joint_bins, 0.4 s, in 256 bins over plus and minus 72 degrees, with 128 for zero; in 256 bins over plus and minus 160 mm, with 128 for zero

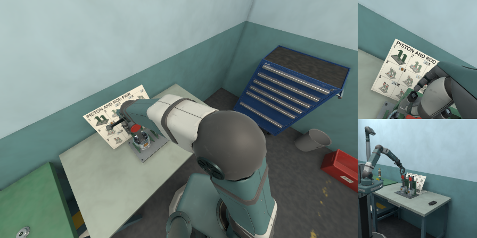R joints -77 25 99 17 21, 177 610 307, -20 12 -97, 50 87 0, 17, tips 15 25 124, 15 69 126, 7 43 73. Torso joints 701. Base. Head 26 55. Camera 5 205 841, 51 25 -82, 44 -90 0

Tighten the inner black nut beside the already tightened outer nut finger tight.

128 125 126 132 122 44 128 128 128 128 128 128 128 128 128 128 128 128 128 128 128
